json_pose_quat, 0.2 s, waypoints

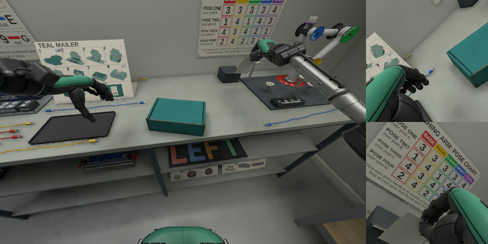R 824 -350 203, 67 -1 -75, 75 0 67, 0, tips 16 43 122, 21 53 124, 5 54 125, -12 50 122, -27 51 110. L 469 263 171, 12 -11 -99, -97 21 -14, 76, tips 15 -1 125, 21 -93 126, 4 -92 125, -12 -93 121, -28 -94 107. Base. Head 0 36. Camera 161 0 416, 70 0 -71, 0 -100 0
{"right": {"position": [0.824, -0.350, 0.203], "rotation": [0.256, 0.663, 0.658, 0.249], "gripper": 0.000, "thumb": [0.016, 0.043, 0.122], "index": [0.021, 0.053, 0.124], "middle": [0.005, 0.054, 0.125], "ring": [-0.012, 0.050, 0.122], "little": [-0.027, 0.051, 0.110]}, "left": {"position": [0.469, 0.263, 0.171], "rotation": [0.010, -0.624, 0.777, -0.082], "gripper": 0.076, "thumb": [0.015, -0.001, 0.125], "index": [0.021, -0.093, 0.126], "middle": [0.004, -0.092, 0.125], "ring": [-0.012, -0.093, 0.121], "little": [-0.028, -0.094, 0.107]}, "base": [0.000, 0.000, 0.000], "head": [0.000, 0.622]}

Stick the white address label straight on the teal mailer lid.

{"right": {"position": [0.806, -0.323, 0.202], "rotation": [0.261, 0.666, 0.652, 0.252], "thumb": [0.017, 0.052, 0.119], "index": [0.020, 0.045, 0.121], "middle": [0.004, 0.051, 0.123], "ring": [-0.012, 0.049, 0.122]}, "left": {"little": [-0.027, -0.093, 0.108]}}
